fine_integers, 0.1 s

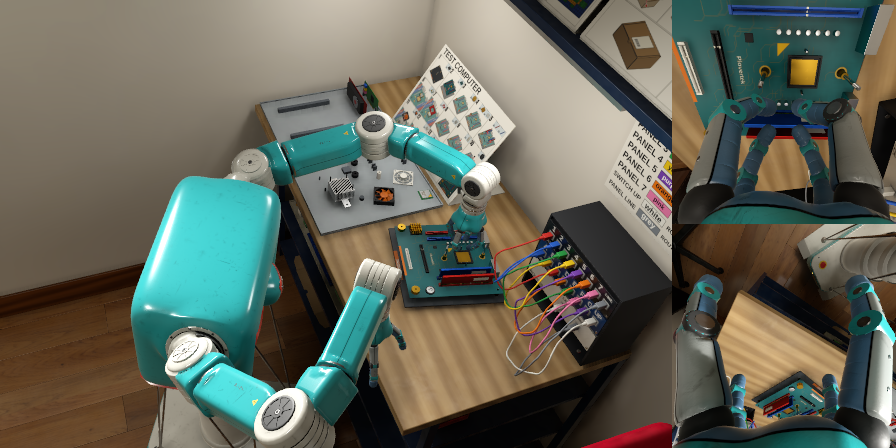R 367 -177 241, 0 0 -100, -24 97 0, 126, tips 0 -73 123, 72 0 123, 0 72 123, -72 0 123. L 596 240 122, 0 0 -100, 54 84 0, 26, tips 0 19 123, 19 0 123, 0 -21 124, -20 0 123. Base. Camera 312 -854 1326, -2 68 -73, 99 9 5
36725,-17707,24144,3754,-31186,71,12610,0,-7257,12321,7239,0,12327,0,7238,12328,-7240,0,12327,59557,24043,12188,8835,30138,-25,2584,0,1868,12300,1865,0,12257,0,-2056,12363,-2038,0,12328,0,0,0

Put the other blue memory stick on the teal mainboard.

36720,-17652,24153,3754,-31194,87,12610,0,-7253,12323,7235,0,12329,0,7235,12329,-7235,0,12329,57086,29194,11829,8423,30260,-36,2517,0,1851,12302,1901,0,12255,0,-1955,12360,-1942,0,12319,-19,1,-1
